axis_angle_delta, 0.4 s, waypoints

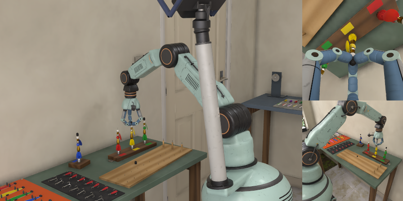R 581 -101 141, 0 1 -100, 93 36 0, 4, tips 0 -10 130, 8 6 129, -8 6 129. Base. Camera -676 1250 679, 62 -75 -22, -77 -63 -2

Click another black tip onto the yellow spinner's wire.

position: 0.0 0.0 0.3; rotation: 0.20 0.98 0.02 0.4; gripper: 0.0; thumb: 0.0 1.2 -0.7; index: -1.4 -1.0 -1.2; middle: 1.5 -1.0 -1.2
base: 0.0 0.0 0.0
